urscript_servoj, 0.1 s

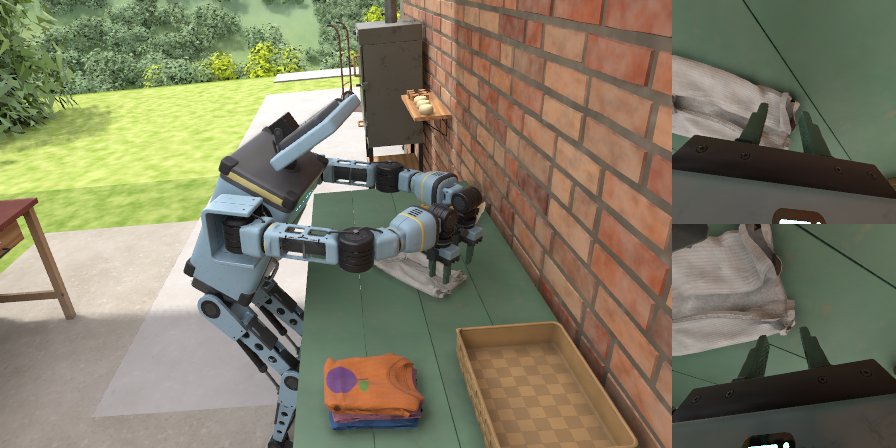R joints 116 8 -90 63 -91 88 1, 598 -29 853, -3 2 -100, 81 -59 -4, 44. L joints 116 2 -86 39 85 -92 -88, 660 84 860, -5 3 -100, 83 -56 -6, 44. Torso joints 367. Base. Camera 707 -1350 1717, -28 85 -45, 96 26 -9
servoj([2.0214, 0.1382, -1.5648, 1.0976, -1.5931, 1.5357, 0.0137]) # right
rq_move(154) # right
servoj([2.0231, 0.0401, -1.5084, 0.6724, 1.4864, -1.6096, -1.5325]) # left
rq_move(154) # left
set_torso([0.367])
set_base([0.000, 0.000, 0.0000])

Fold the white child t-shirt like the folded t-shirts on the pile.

servoj([2.0201, 0.1331, -1.5659, 1.0926, -1.5941, 1.5346, 0.0139]) # right
rq_move(147) # right
servoj([2.0216, -0.0324, -1.5129, 0.5519, 1.4727, -1.5951, -1.5971]) # left
rq_move(147) # left
set_base([0.000, 0.000, -0.0005])
